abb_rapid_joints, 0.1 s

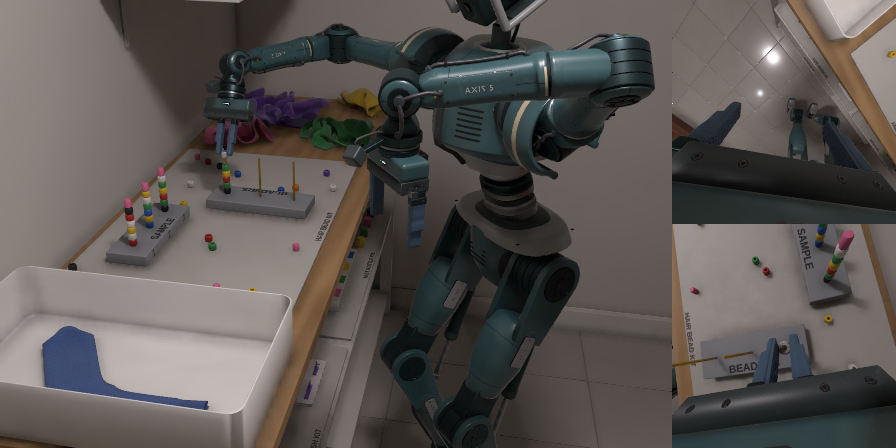R joints 82 78 -84 89 -70 66 -48, 494 -404 151, 30 41 -86, 81 -58 1, 16. L joints -29 131 33 103 124 -80 32, 428 311 278, 0 0 -100, 0 -100 0, 110. Torso joints 435. Base. Camera 942 1213 805, -37 -81 -46, -91 41 1
T_ROB_R: MoveAbsJ [82.4,78.0,-84.5,89.4,-69.6,66.1,-48.2], vmax, fine, tool0;
T_ROB_R: g_MoveTo 15.6;
T_ROB_L: MoveAbsJ [-29.1,131.0,33.4,103.4,123.8,-80.0,32.3], vmax, fine, tool0;
T_ROB_L: g_MoveTo 110.0;
Set_torso [434.9];
Set_base [0.0,0.0,0.0];

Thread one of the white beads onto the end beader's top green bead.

T_ROB_R: MoveAbsJ [81.7,77.9,-84.7,89.2,-69.6,65.2,-48.6], vmax, fine, tool0;
T_ROB_R: g_MoveTo 7.1;
